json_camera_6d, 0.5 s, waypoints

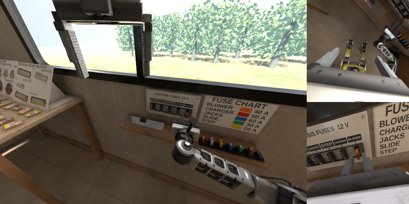R 168 84 523, 33 -41 85, 94 17 -29, 26. L -73 -62 199, 0 86 51, 99 -6 11, 110. Base. Camera 459, 0 -86 -51
{"right": {"position": [0.168, 0.084, 0.523], "rotation": [0.024, -0.898, -0.440, 0.942, 0.167, -0.290], "gripper": 0.026}, "left": {"position": [-0.073, -0.062, 0.199], "rotation": [-0.125, -0.505, 0.854, 0.992, -0.064, 0.108], "gripper": 0.110}, "base": [0.000, 0.000, 0.000]}

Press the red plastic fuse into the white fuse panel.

{"right": {"position": [0.175, 0.105, 0.501], "rotation": [0.133, -0.983, -0.129, 0.943, 0.166, -0.289], "gripper": 0.026}, "left": {"position": [-0.073, -0.062, 0.199], "rotation": [-0.125, -0.505, 0.854, 0.992, -0.064, 0.108], "gripper": 0.110}, "base": [0.000, 0.000, 0.000]}
